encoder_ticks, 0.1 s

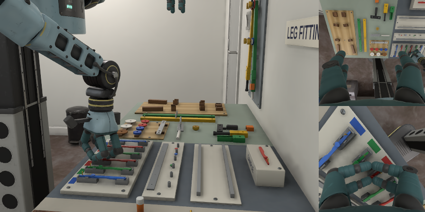R joints 50 71 -100 123 50 -64 -75, 274 -279 11, -5 -6 -100, -75 66 0, 0, tips 19 -7 108, 19 7 108, -19 8 109, -19 -8 109. L joints 114 39 -92 102 -69 99 -25, 434 125 409, 0 0 -100, 0 -100 0, 112, tips 19 66 131, 19 -66 131, -19 -66 131, -19 66 131. Torso joints 800. Base. Camera 515 -957 316, -13 97 -23, 99 13 -1
2621,2852,906,3444,2615,1315,1199,0,19,-7,108,19,7,108,-19,8,109,-19,-8,109,3347,2488,1005,3212,1268,3174,1765,112,19,66,131,19,-66,131,-19,-66,131,-19,66,131,800,0,0,2048

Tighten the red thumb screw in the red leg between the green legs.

2572,2852,960,3440,2649,1320,1579,0,19,-7,109,19,6,107,-19,6,108,-19,-6,108,3348,2488,1005,3212,1268,3174,1765,112,19,66,131,19,-66,131,-19,-66,131,-19,66,131,800,0,0,2048
